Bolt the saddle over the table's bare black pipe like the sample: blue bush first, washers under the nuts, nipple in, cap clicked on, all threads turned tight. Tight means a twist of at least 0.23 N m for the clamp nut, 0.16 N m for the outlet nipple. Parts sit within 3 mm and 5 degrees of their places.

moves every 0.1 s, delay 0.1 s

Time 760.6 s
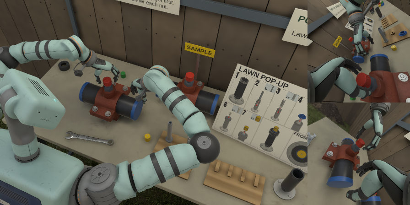C550 R485710439500600500440500580050t512508604i520571605m506571605e536672358 L452701453500600500403500474050t513492604i520429605m505430605e358674455

R500497498 L499498499
R507491490 L499494499
R516485481 L499488499
R522479474 L499482498
R525476471 L498478499t500499500
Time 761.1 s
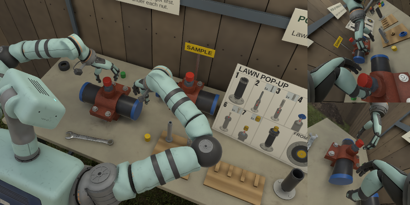C550 R490706434500600500440500580050t512508604i520571605m506571605e538670349 L452698453500600500403500474050t513493604i520429605m505430605e359672455

R525477472 L491475501500501500500
R523479475 L481475504500502500500
R519481478 L468481507500502500500
R516482480 L456488510500502500500
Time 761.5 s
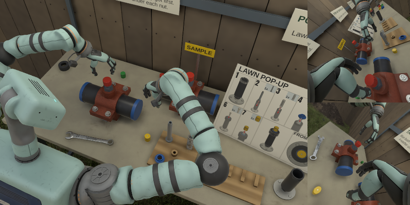C550 R501696422500600501440499580050t512508604i520571605m506571605e538667335 L447688454500600500403500476049t513492604i520429605m505430605e352667454

R514485483 L451494511500503500500
R511488487 L450497511500503501500
R506493493 L450498511499503501500
L450499511499503501500
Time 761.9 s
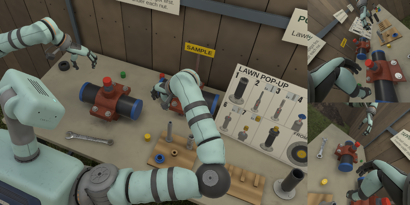C550 R507691416500600501440499580050t512508604i520571605m506571605e537665329 L426686459500600501402500480049t513492604i520429605m505430605e333669450

R499498499 L451500511500503501500
L451499511500503500500
L454500510
R499499499 L458501508500502501500
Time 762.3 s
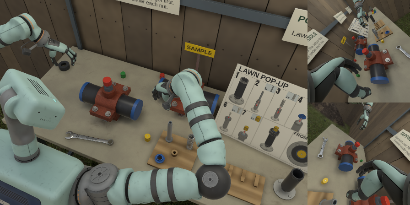C550 R507691416500600500440500580050t512508604i520571605m506571605e537665329 L408686463501600500401501484049t513492604i520429605m505430605e319670444

L463502507500502501500
L469504507500502501500
L478509505
L487511502500501501500
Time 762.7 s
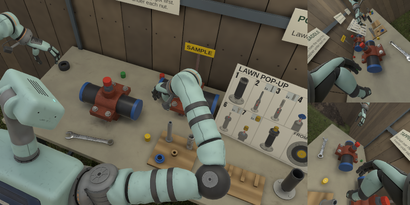C550 R507691416500600500440500580050t512508604i520571605m506571605e537665329 L391687466500600501401500487049t513492604i520429605m505430605e307670434

L494507500
hold
L500499499
hold
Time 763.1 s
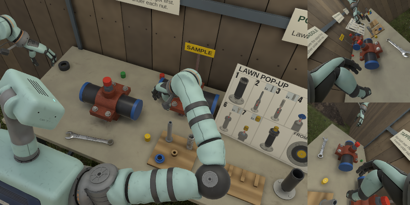C550 R507691416500600500440500580050t512508604i520571605m506571605e538665329 L388691467500600500401500488049t513492604i520429605m505430605e305671432

hold
L499499499
hold
hold
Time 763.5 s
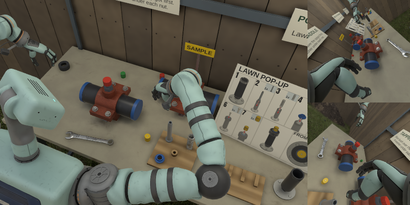C550 R507691416500600500440500580050t512508604i520571605m506571605e537665329 L388691467499600500401500488049t513492604i520429605m505430605e305671432

hold
hold
L500499499
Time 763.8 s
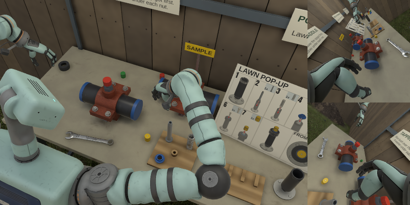C550 R507691416500600500440500580050t512508604i520571605m506571605e537665329 L388691467499600500401500488049t513492604i520429605m505430605e305671432

R500499499
L500499499
L500499499
hold
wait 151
done
